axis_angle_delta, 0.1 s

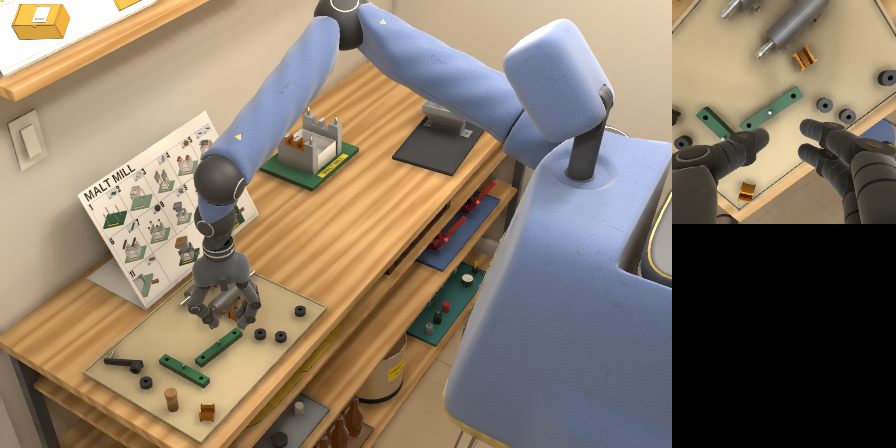R 651 149 112, 0 -1 -100, -72 -70 1, 33, tips 0 -28 177, 15 27 178, -15 27 179. Base. Camera -147 1031 1297, 41 -67 -63, -85 -53 1

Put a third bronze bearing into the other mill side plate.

position: -2.6 6.1 -1.2; rotation: 0.21 -0.03 -0.98 3.8; gripper: 3.3; thumb: 0.0 0.0 0.0; index: 0.0 -0.1 0.0; middle: 0.0 0.1 0.0
base: 0.0 0.0 0.0
